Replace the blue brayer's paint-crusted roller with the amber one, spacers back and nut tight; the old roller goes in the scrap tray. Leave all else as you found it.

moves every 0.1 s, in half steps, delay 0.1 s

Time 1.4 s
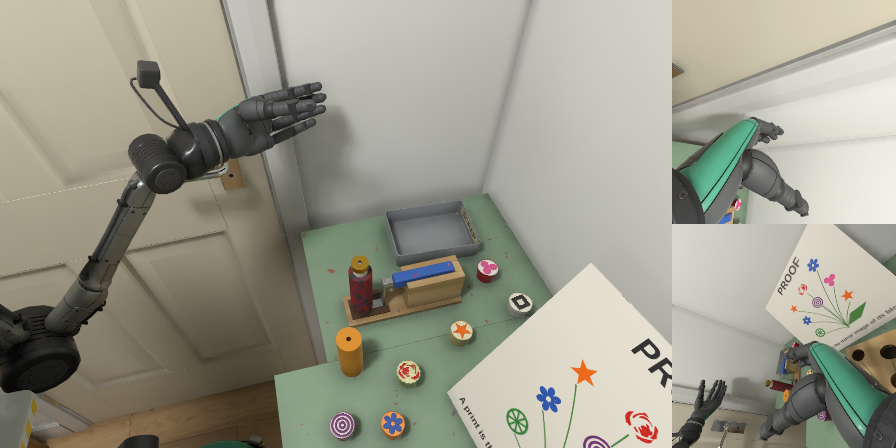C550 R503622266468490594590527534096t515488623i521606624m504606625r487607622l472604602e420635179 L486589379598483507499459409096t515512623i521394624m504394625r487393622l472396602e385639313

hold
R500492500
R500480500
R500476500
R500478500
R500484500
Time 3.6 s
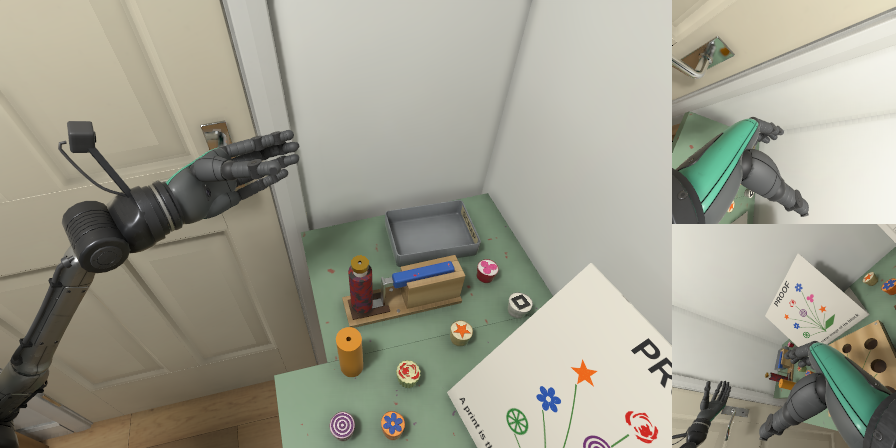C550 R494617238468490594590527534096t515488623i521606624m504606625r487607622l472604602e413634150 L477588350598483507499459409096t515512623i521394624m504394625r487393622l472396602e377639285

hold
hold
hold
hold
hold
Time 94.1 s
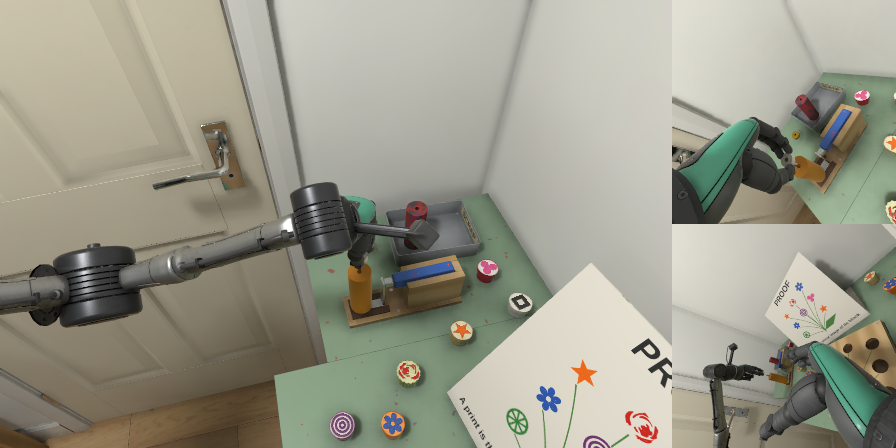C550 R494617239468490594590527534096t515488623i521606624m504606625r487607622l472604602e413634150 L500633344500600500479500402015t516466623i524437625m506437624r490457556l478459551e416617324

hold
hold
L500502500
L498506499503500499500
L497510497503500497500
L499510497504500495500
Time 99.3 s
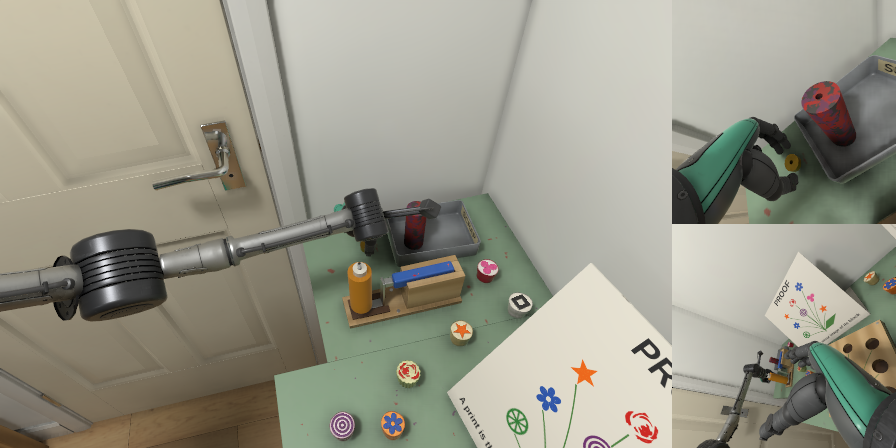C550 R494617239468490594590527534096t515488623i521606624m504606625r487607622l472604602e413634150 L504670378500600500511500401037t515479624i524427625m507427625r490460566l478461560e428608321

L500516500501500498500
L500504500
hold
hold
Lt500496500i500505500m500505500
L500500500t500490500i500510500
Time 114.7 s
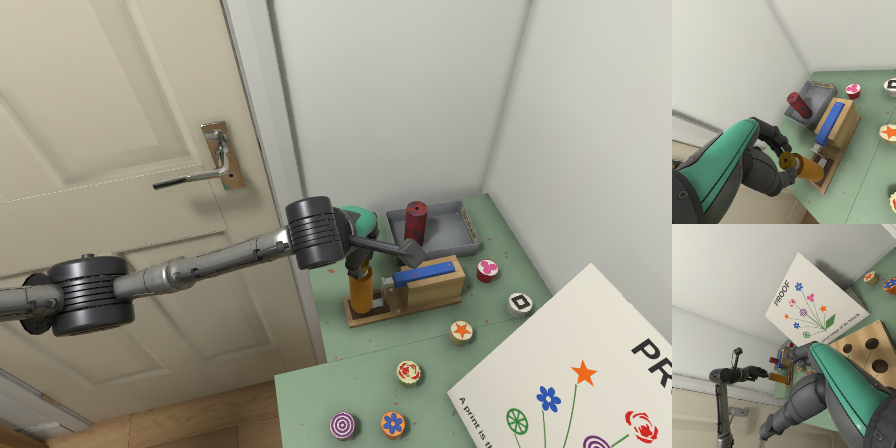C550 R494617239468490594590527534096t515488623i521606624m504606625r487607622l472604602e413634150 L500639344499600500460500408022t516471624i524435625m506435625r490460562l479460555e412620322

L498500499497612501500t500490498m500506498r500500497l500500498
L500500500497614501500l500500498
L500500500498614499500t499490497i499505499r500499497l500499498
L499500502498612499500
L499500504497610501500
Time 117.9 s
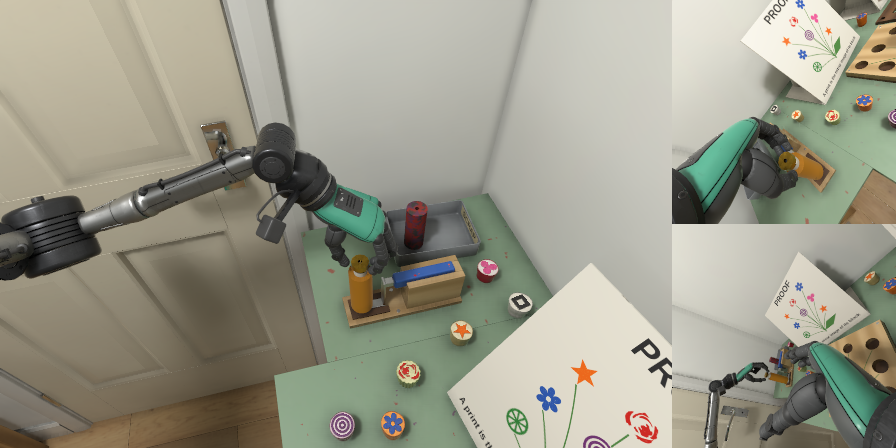C550 R494617239468490594590527534096t515488623i521606624m504606625r487607622l472604602e413634150 L500639344499600500400499508030t515476624i524431625m507430625r490457556l478458551e396611340

L500500500501386498500t500501500l500501504
L500500500503386499500r500500503l500500503
L502500501502388501500r500500502l500500502
L503500499502388501500r500501503
L501500498502386501500t500501500
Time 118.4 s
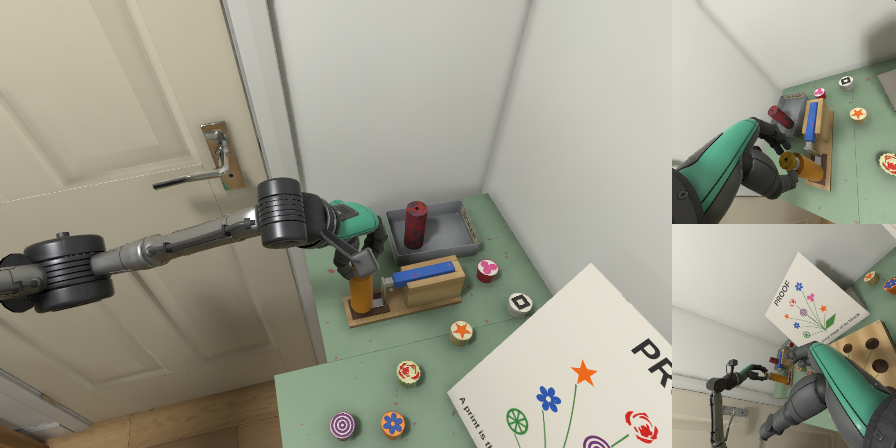C550 R494617239468490594590527534096t515488623i521606624m504606625r487607622l472604602e413634150 L500639344501600499443500418033t515477624i524429625m507429625r490459563l478460557e405618329

L501500498502394501500l501500501
L501500496501434503500
L499500496503476503500
L498498499501496503500l500501501
hold
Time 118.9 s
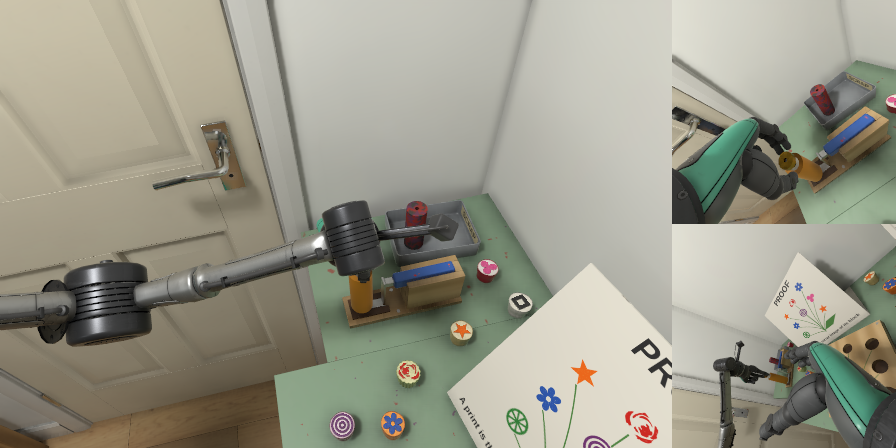C550 R495617239468490594590527534096t515488623i521606624m504606625r487607622l472604602e413634150 L500639344501600500511500401034t515478624i524429625m507429625r490460566l479460559e421617317

Lt500498500i500502500m500503500
Lt500496500i500504500m500505500
L500500500500498500500m500505500
Lt500496500i500504500m500505500
L500500500500500500500i500504500m500504500
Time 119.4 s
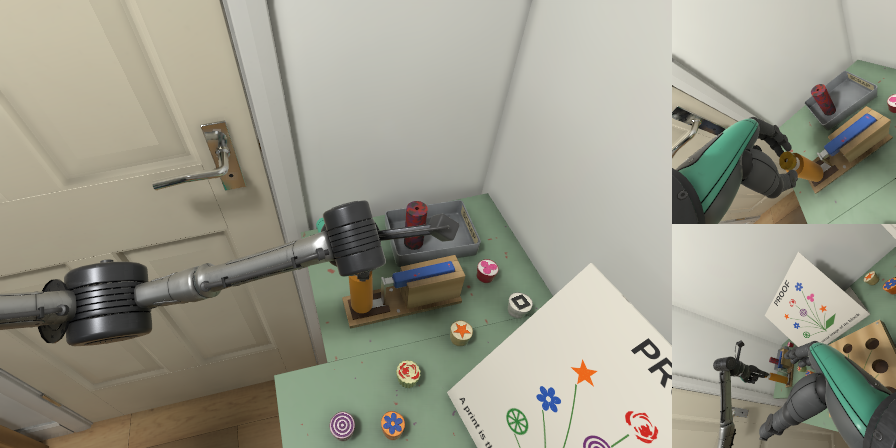C550 R495617239468490594590527534096t515488623i521606624m504606625r487607622l472604602e413634150 L500639344500600500511500401027t515474624i524432625m507433625r490460566l479461560e422617317

L500500500500502500500t500497500i500504500m500501499
L500500500500504500500i499500500m500502499
L500500500500510500500t500493498i499501499m500504498r500499498l500499498
L500500500500524500500t500490497i499503499m499506498r500500497l501500497e481504519
L498500499499558502500t500493498i500503499m499505498r500500497l501499497
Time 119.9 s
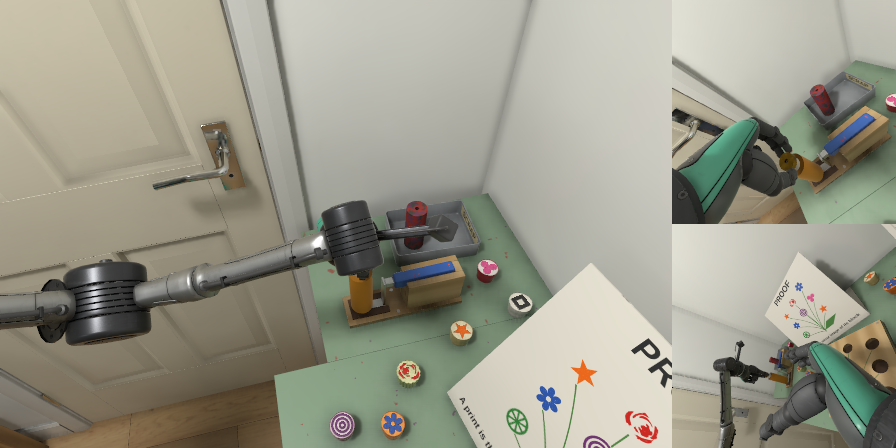C550 R494617239468490594590527534096t515488623i521606624m504606625r487607622l472604602e413634150 L500639344500600500508500400023t516473624i523435625m507435625r490460566l478461559e421617317

L498500499499592502500t500493499m500506499r500500497l501499497
L498500499499610502500i500504499r500500497
L498500499500614500500t499491498r500500497l500500498e417492562
L498500499498612499500t498489497i499505499m500506498r500500497l500500498
L500502500497612501500l500500498
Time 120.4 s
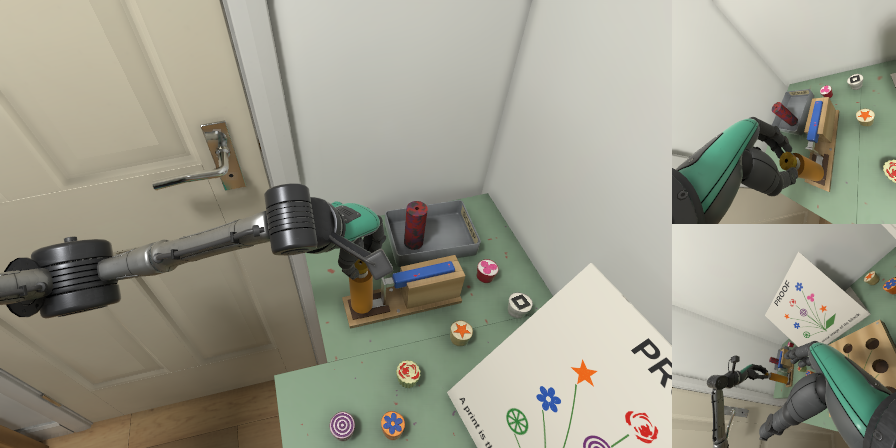C550 R494617239468490594590527534096t515488623i521606624m504606625r487607622l472604602e413634150 L500639344499600501434500425022t517472624i524435625m506436626r490460561l479460555e403618330

L500502500497612501500r500499497l500499498
L499500502498612499500t499489497l500499498
L499500504498612499500
L499500504497612501500r500499499l500499499
L499500502497612501500
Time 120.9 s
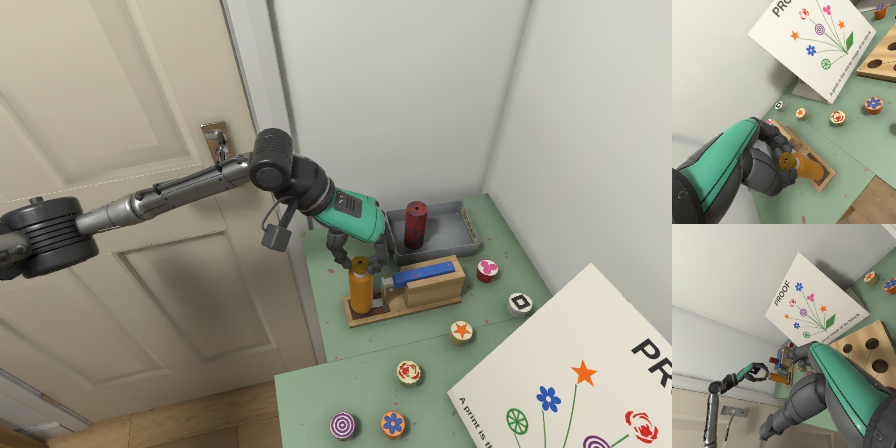C550 R494617239468490594590527534096t515488623i521606624m504606625r487607622l472604602e413634150 L500639344499600501402499519022t516472624i523435625m506436626r490459557l478459552e397610341

L501500503497614501500
L501500503497612501500t499489497r499499499
L502500501497604501500
L500498500499566502500
L500498500499524502500
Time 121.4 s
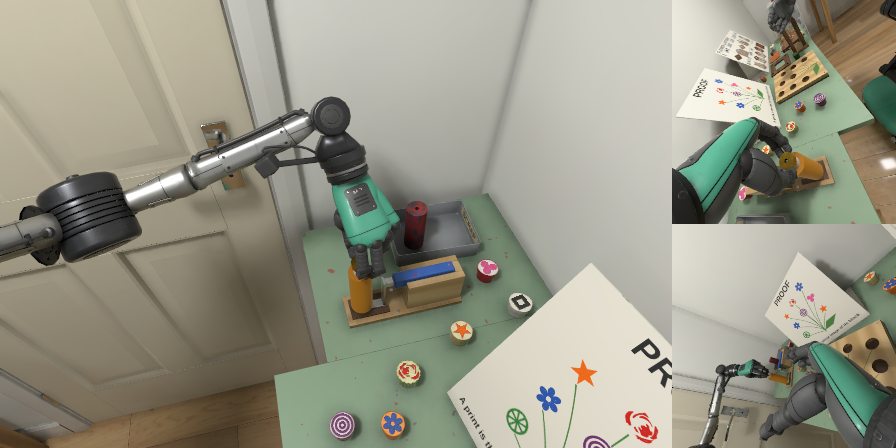C550 R494617239468490594590527534096t515488623i521606624m504606625r487607622l472604602e413634150 L500639344500600500465500594022t516472624i523435625m506436625r490458556l478458551e420598337

hold
L499498502500500500500
hold
Lt498491498i500504499r500499500
Lt498495499i500502500m500504499
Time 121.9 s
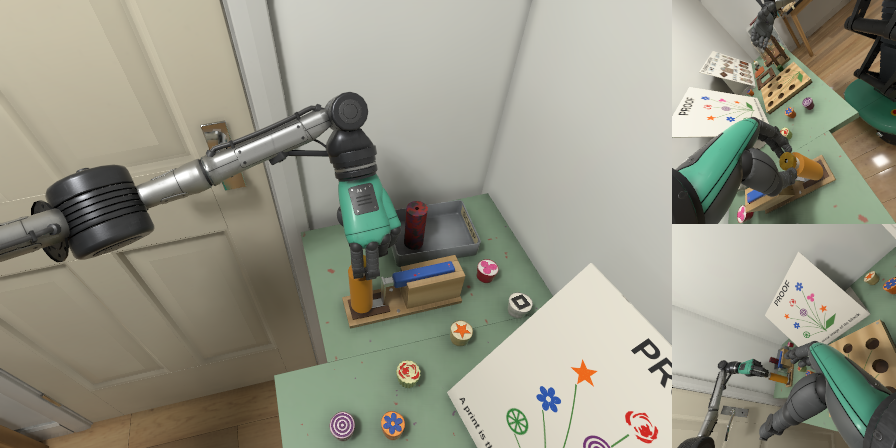C550 R494617239468490594590527534096t515488623i521606624m504606625r487607622l472604602e413634150 L500639345500600500475500597022t516472624i524435625m507436626r490458556l478458551e423595336

L501498498502492501500t499498500i500501500m500501500r500500499
L500500500502476501500t500500499i500499500m500499500r500501500
L500502500501440498500t500501500m500499500
L498502499501408498500t500501500i500498500m500498500
L496500499501392498500t500502500i499497500m500497500
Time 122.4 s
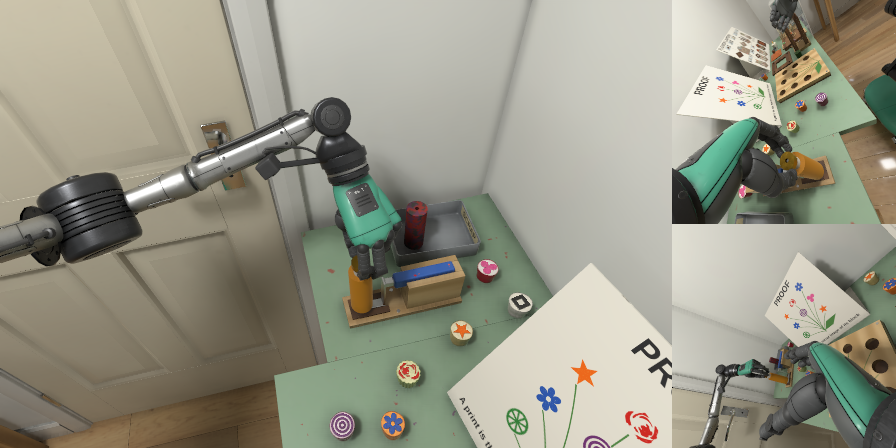C550 R495617239468490594590527534096t515488623i521606624m504606625r487607622l472604602e413634150 L501639345500600501446499584025t516474624i524434625m507434626r490458556l478458551e417600338

L499498497499388497500t500503500i500496500m500496500
L499498496499388497500m500497500e427532504
L499500496501388498500i500498500m500497500r500502503l500500503
L501500498501388498500r500501506l501502505
L503500499501388496500r500501505l501502506
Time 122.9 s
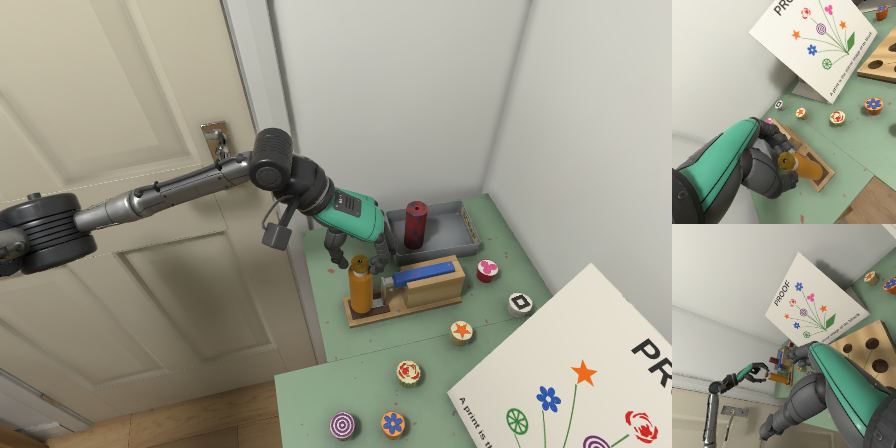C550 R494617239468490594590527534096t515488623i521606624m504606625r487607622l472604602e413634150 L500639344499600500400499497033t515477624i524430625m507429626r490459558l478458553e395609341

L502500501503386499500l500501503
L500500500503386499500r500500502l500500502
L502498501503386499500r500500502l500500502
L500500500502388501500m500500499r500500502
L501500498502388501500i500499500r500500502
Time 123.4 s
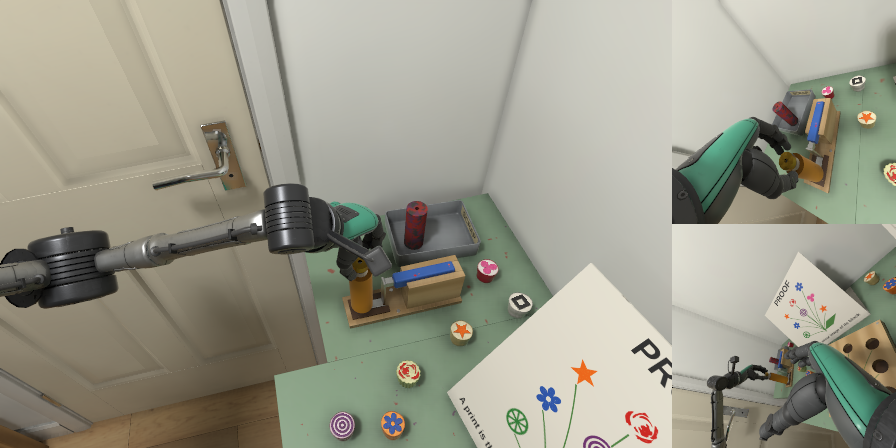C550 R494617239468490594590527534096t515488623i521606624m504606625r487607622l472604602e413634150 L500639344501600499452500412033t515477624i523429625m507429626r490460563l478460558e404617331

L501500498501394503500r500500502l500501501
L501498496501434503500r500500502
L499498496501476503500l501501501
hold
hold
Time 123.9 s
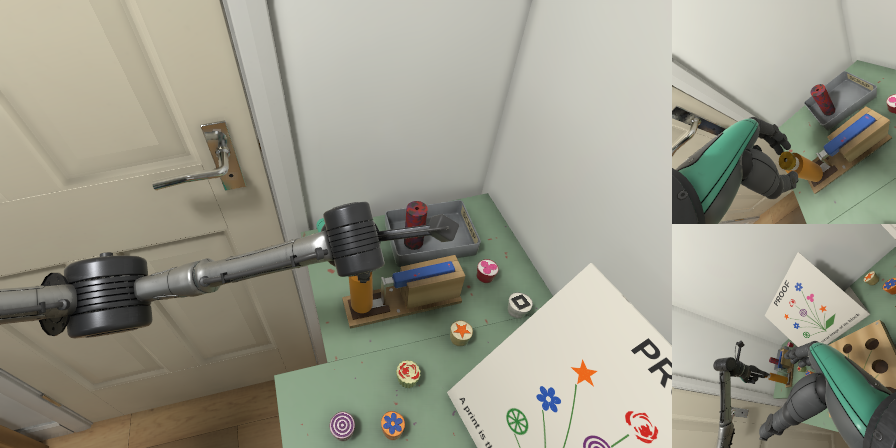C550 R495617239468490594590527534096t515488623i521606624m504606625r487607622l472604602e413634150 L500639344501600500511500401034t515477624i524429625m507429625r490460566l479461560e421616319

hold
hold
hold
L500502500
hold
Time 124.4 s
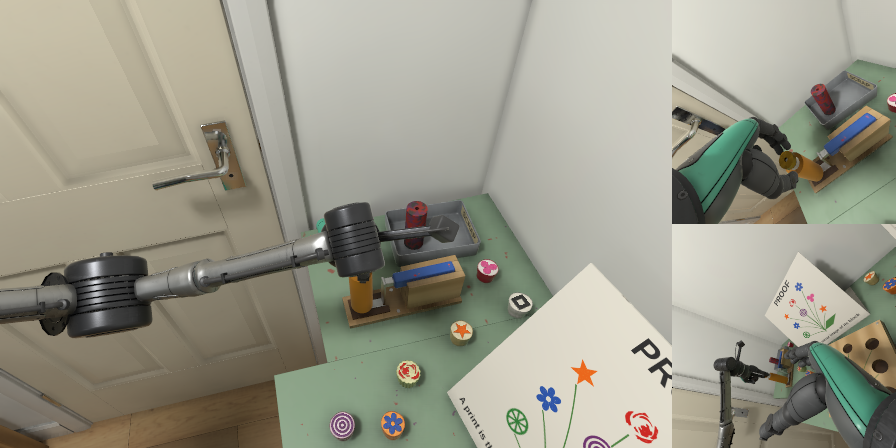C550 R495617239468490594590527534096t515488623i521606624m504606625r487607622l472604602e413634150 L500639344500600500511500401034t515477624i524429625m507429625r490460566l479461560e421616319

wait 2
L500500500500498500500t500495500i500504500m500504500
hold
Li500505500m500504500
Lt499496500i500505500m500504500
L500498500500502500500i500505500m500504500
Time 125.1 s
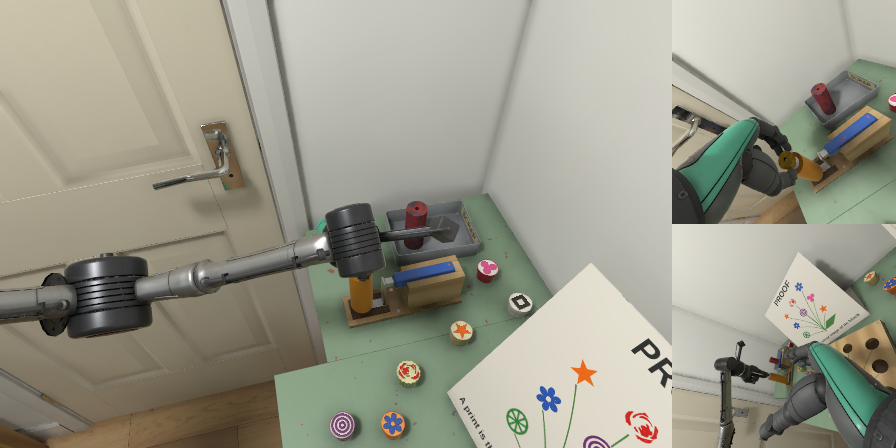C550 R494617239468490594590527534096t515488623i521606624m504606625r487607622l472604602e413634150 L500639344500600500512500401025t516473624i524432625m507432625r490460566l479461560e421616319

L500498500500504500500t500497499i500501499m500501499r500500499l500500499
L500500500500510500500t501492498i499502499m500502499r500500497l500500498
L500500500500524500500t501487496i499504498m499504498l501500497
L500498500500558500500t501489497r500500497
L499498502499592502500t501489497i500506499m500506498r500500497l501500497
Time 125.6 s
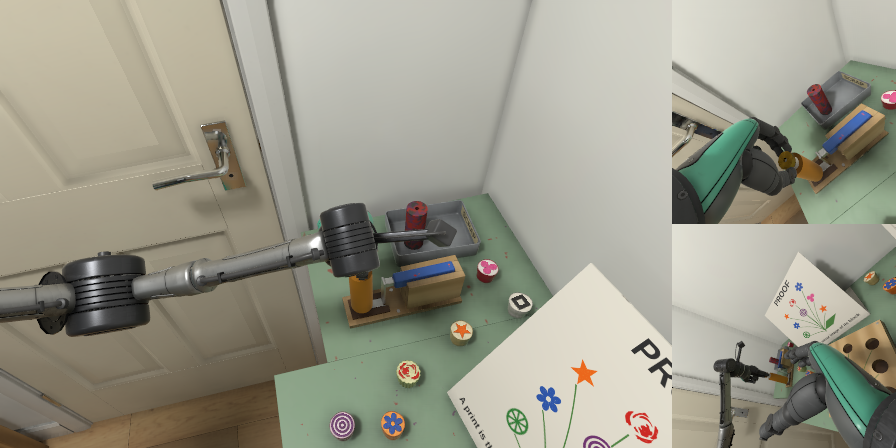C550 R495617239468490594590527534096t515488623i521606624m504606625r487607622l472604602e413634150 L500639344500600500502500400022t516470624i523434625m506434625r490460564l479461558e419617320

L497500501499610502500r500500497e412498562
L498500499500612500500r500500497l500500498
L500500500498612499500t500489497r500500497l500500498
L501500498497614501500
L500500500497614501500r500499498l500499498
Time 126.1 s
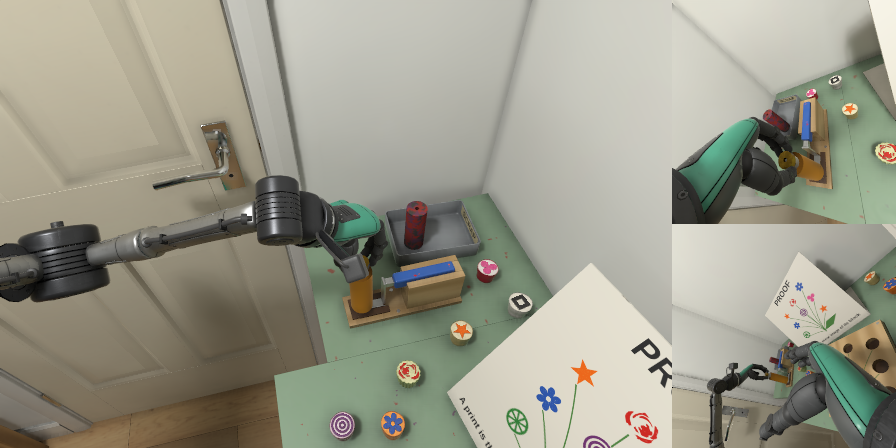C550 R494617239468490594590527534096t515488623i521606624m504606625r487607622l472604602e413634150 L500639344499600501420500440021t516470624i524435625m506435625r490460560l479461554e399615335

L501500503497612501500
L501500503498610499500
L501500503496612499500t499489497r500499499l500499499
L501500504497612501500
L501500503497612501500
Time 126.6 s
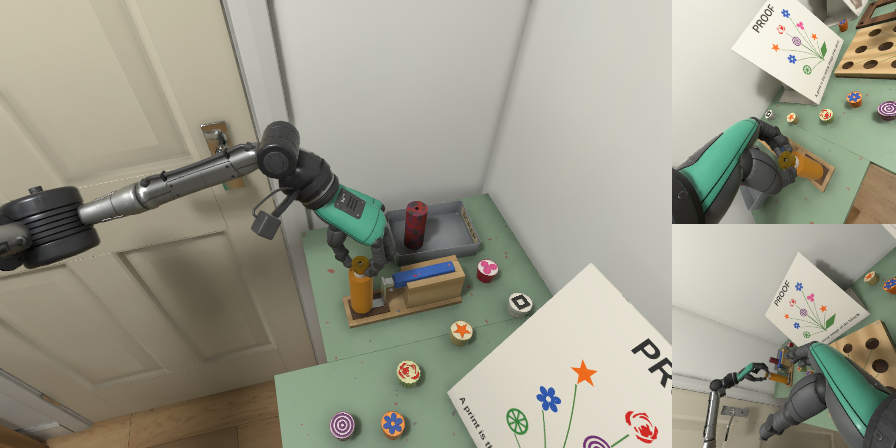C550 R494617239468490594590527534096t515488623i521606624m504606625r487607622l472604602e413634150 L500639344500600501408499539021t516470624i524435625m506435625r490459557l479460552e399607342

L502498501497612501500r499499499l500499499
L502498501497606501500
L500496500499566502500
L501496498499524502500
hold
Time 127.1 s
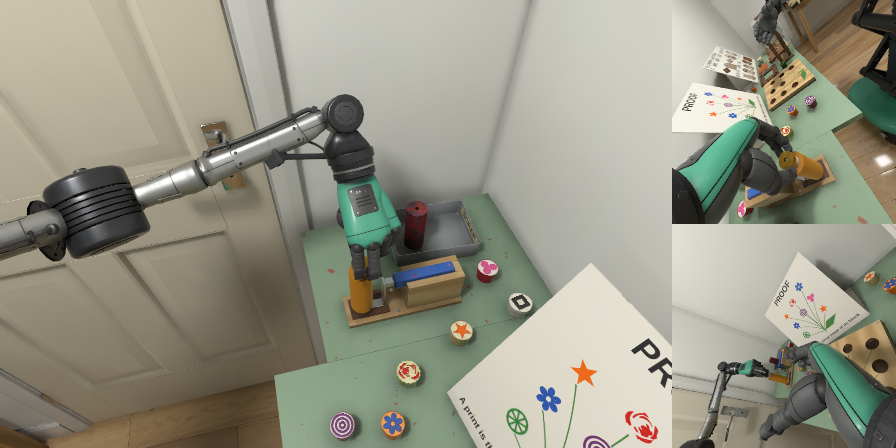C550 R495617239468490594590527534096t515488623i521606624m504606625r487607622l472604602e413634150 L501639345501600500473500596021t516470624i524435625m506435625r490458556l478458551e422595336

hold
hold
hold
hold
L498496499
hold
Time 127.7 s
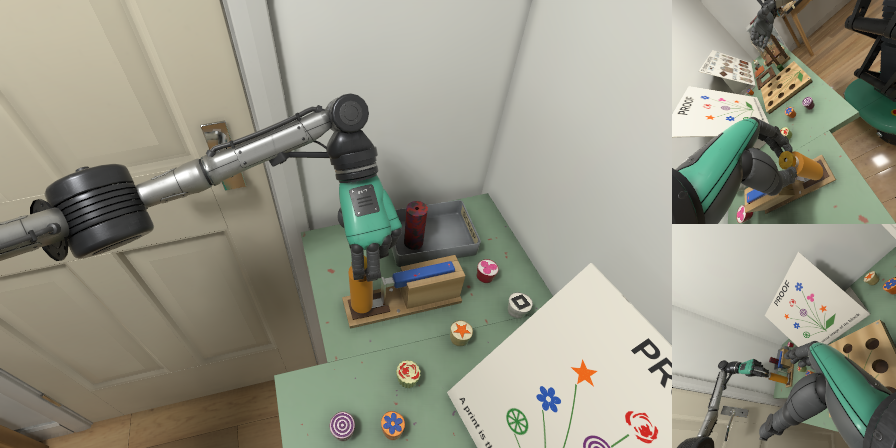C550 R494617239468490594590527534096t515488623i521606624m504606625r487607622l472604602e413634150 L501639344500600500475500597021t516470624i524435625m506435625r490458556l478458551e423595336

hold
L500498500
hold
L501498498500496500500t499494498i499503499m500502499
L501498498500488500500t500499500i500501500m500501500
L498500499502460501500t500501500i500499500m500499500
L500500500503422499500t500501500i500498500m500498500
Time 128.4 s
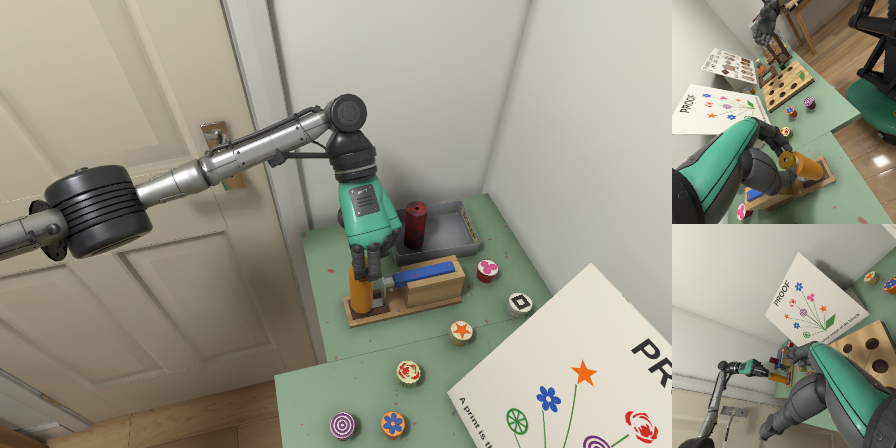C550 R495617239468490594590527534096t515488623i521606624m504606625r487607622l472604602e413634150 L501639344500600500471500596022t516471624i524435625m506434625r490458556l478458551e422596336

L498500499501398498500t500502500i500498500m500497500
L496498499499390497500t501502500i500497500m500497500
L499500497501388498500t500504500i500496500
L501500496501388496500m500498500r500502503l500500503e435524505
L501500496501388496500r500502506l500501503
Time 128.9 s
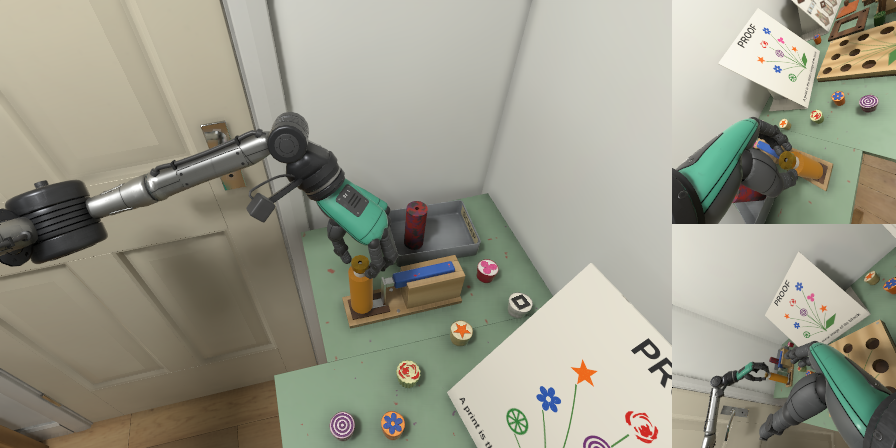C550 R494617239468490594590527534096t515488623i521606624m504606625r487607622l472604602e413634150 L500639345499600500407499538029t516475624i524431625m506431625r490458556l478458551e399606343

L501500498501388498500r500501505l501502506
L500500500501388498500t500501500m500499500l501501503
L502500501501386498500r500500502
L502500501503386499500i499500500r500500502l500500502
L502500501502386501500r500500502
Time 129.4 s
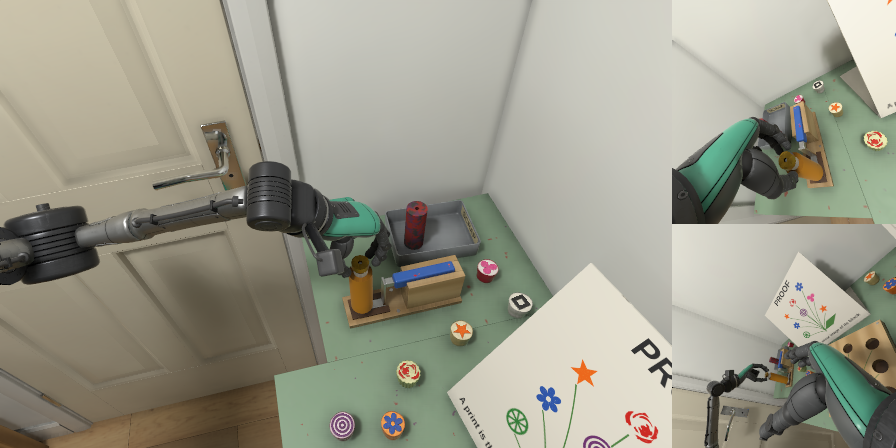C550 R494617239468490594590527534096t515488623i521606624m504606625r487607622l472604602e413634150 L500639344501600499420500439034t515477624i524429625m506429625r490460562l479460556e398613337

L501500498502386501500r500500502
L501500498501386503500r500500502l500500501
L501500498501412503500
L499498496503458503500
Ll501501501
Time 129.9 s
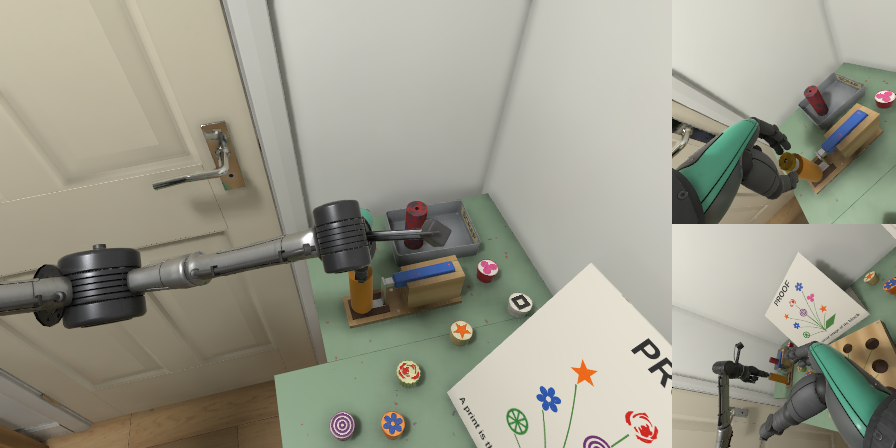C550 R495617239468490594590527534096t515488623i521606624m504606625r487607622l472604602e413634150 L501639344501600499506499400034t515477624i523429625m506429625r490460565l478460559e419616321

hold
hold
hold
hold
L502502501
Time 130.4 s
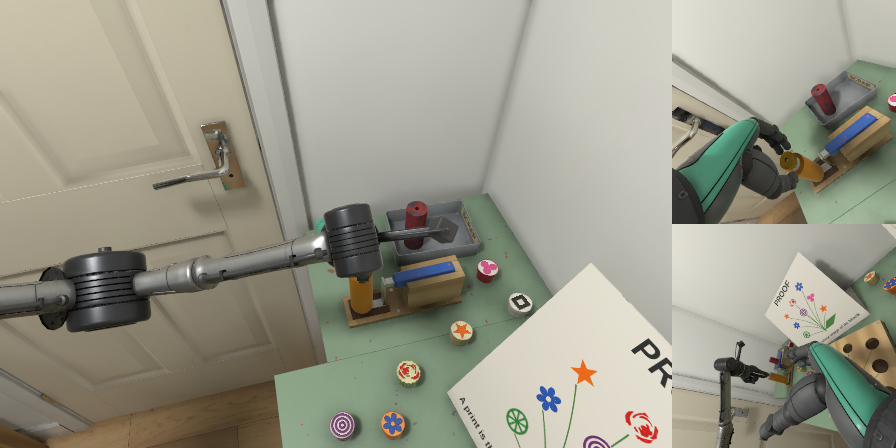C550 R494617239468490594590527534096t515488623i521606624m504606625r487607622l472604602e413634150 L500639344500600501511501401034t515477624i523429625m506429625r490460566l479461560e421615321

L499502502498498499500
hold
L500500500500500500500
hold
Lt500498500i500503500m500502500
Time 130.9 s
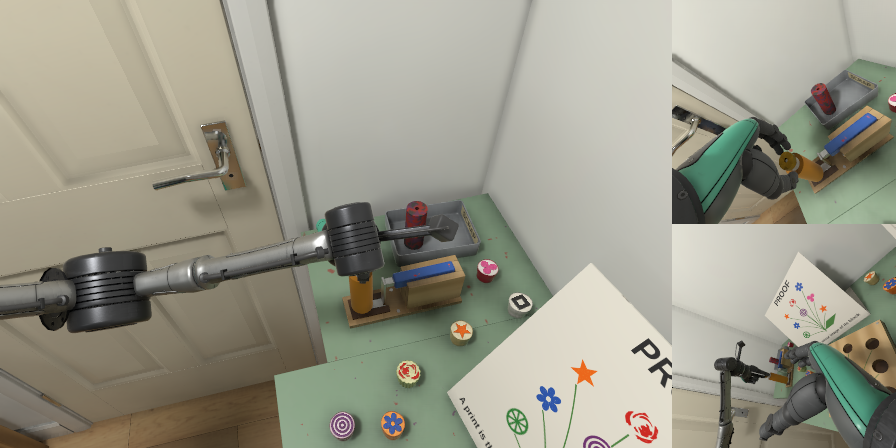C550 R494617239468490594590527534096t515488623i521606624m504606625r487607622l472604602e413634150 L500639344500600500511500401034t515477624i523429625m506429625r490460566l479461560e421615320

Lt500496500i500505500m500504500
Li500505500m500504500
Lt499496500i500505500m500504500
Lt499496500i500504500m500504500
Li500501500m500504500
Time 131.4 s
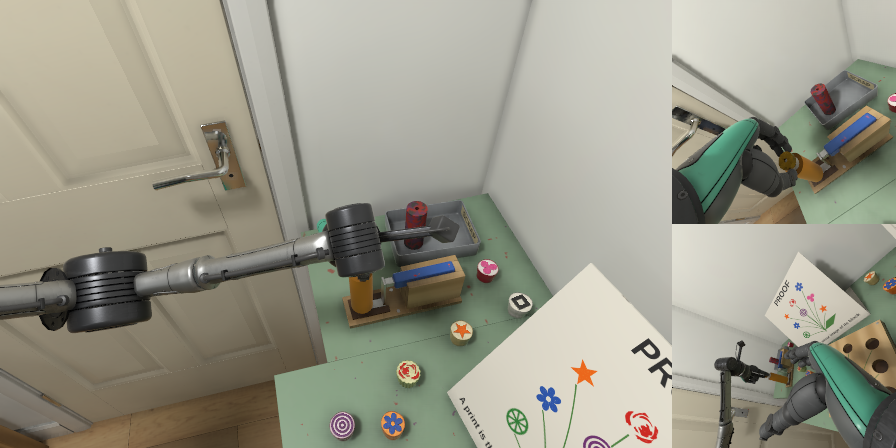C550 R494617239468490594590527534096t515488623i521606624m504606625r487607622l472604602e413634150 L500639344500600500511500401025t515473624i523434626m506433625r490460566l479461560e421615320

L498500499500502500500t500497499i500502499m500501499
L498500499500510500500t501492498i500504499m500502499r500500498l500500498
L500500500500524500500t501488497i499507498m500504498r500500497
L500500500500558500500m500505498l501500497
L500500500499594502500t500488497i499508498m500506498r500500497e423504556
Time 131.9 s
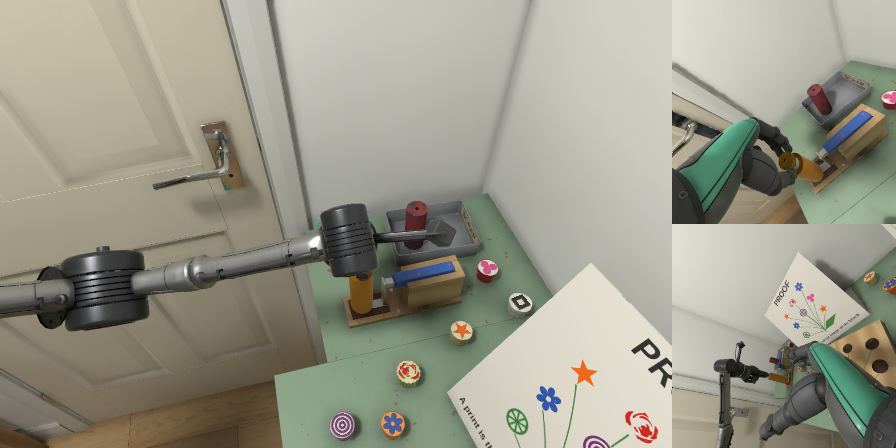C550 R495617239468490594590527534096t515488623i521606624m504606625r487607622l472604602e413634150 L500640344500600500502500400022t516472624i524435625m506434625r490460564l479461558e419616322

L498500499499610502500r500500497l501499497
L498500499499612502500
L498500499497612501500i499507498r500500497l500500498
L500500500497612501500l500500498
L500500500498612499500r500499497l500500498
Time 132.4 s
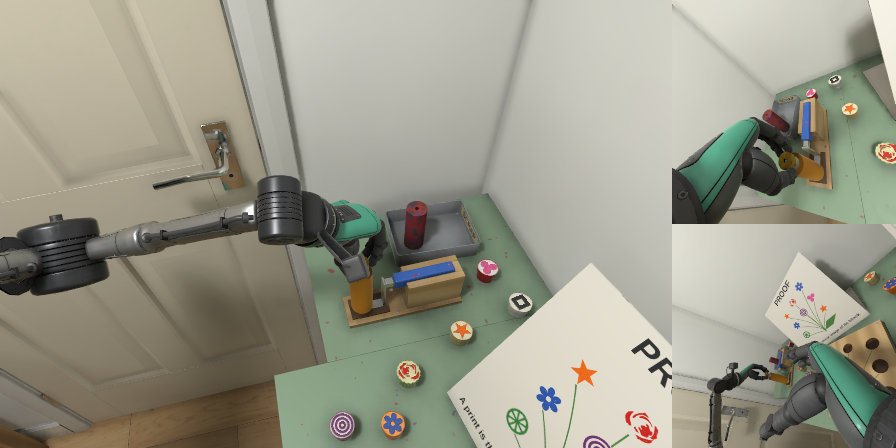C550 R494617239468490594590527534096t515488623i521606624m504606625r487607622l472604602e413634150 L500639344499600501420499440021t515471624i524436625m507435625r490460560l479460554e399614336

L497500501498612499500
L499500504497612501500l500499498
L501500503497612501500
L501500503496612501500t501488497r500499499l500499499
L501500503496614501500
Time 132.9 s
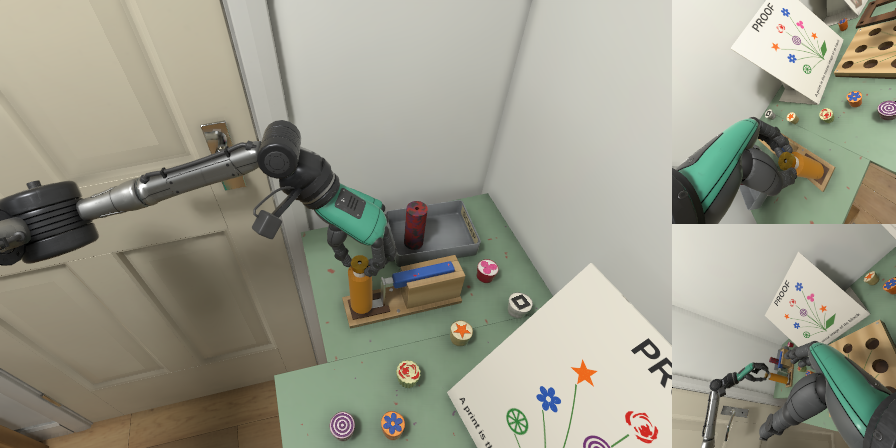C550 R494617239468490594590527534096t515488623i521606624m504606625r487607622l472604602e413634150 L500639344499600501408499539021t515472624i524436625m507435625r490459557l478459551e398605343

L502500501497614501500
L502498501499606502500r499499499l500499500
L500496500499566502500
L501496498499524502500
hold
